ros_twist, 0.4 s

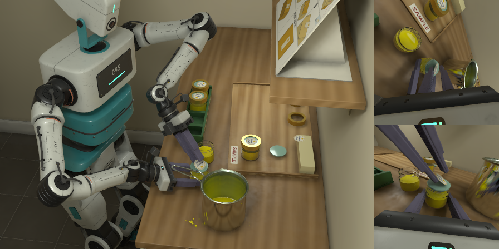R 486 -27 21, 67 66 -34, 70 -71 0, 65. L 475 -27 101, 64 -11 -76, 74 -14 65, 21. Base. Camera 1087 -1220 1290, -38 69 -61, 88 47 -1

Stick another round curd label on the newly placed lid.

right_twist: {linear: {x: 0.000, y: 0.000, z: 0.000}, angular: {x: 0.00, y: 0.00, z: 0.00}}
right_gripper: {position: 0.054}
left_twist: {linear: {x: 0.003, y: -0.002, z: -0.008}, angular: {x: 0.10, y: 0.63, z: 0.00}}
left_gripper: {position: 0.021}
cmd_vel: {linear: {x: 0.000, y: 0.000}, angular: {z: 0.000}}
